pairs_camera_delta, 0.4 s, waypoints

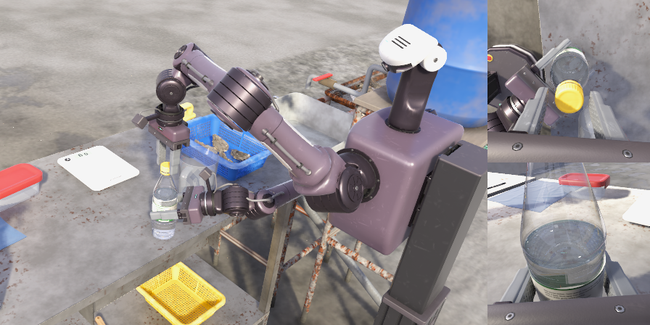R -226 119 1304, -99 9 13, 6 -50 86, 60. L -191 5 1236, -12 86 50, -65 -45 61, 45. Camera 873, 12 -85 -51

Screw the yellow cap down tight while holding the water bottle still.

R: position x=+0 y=+0 z=-1 rotation rx=+0.0 ry=-0.1 rz=+0.2 grip=-5 | L: position x=+0 y=+0 z=+0 rotation rx=+5.9 ry=-40.9 rz=-23.9
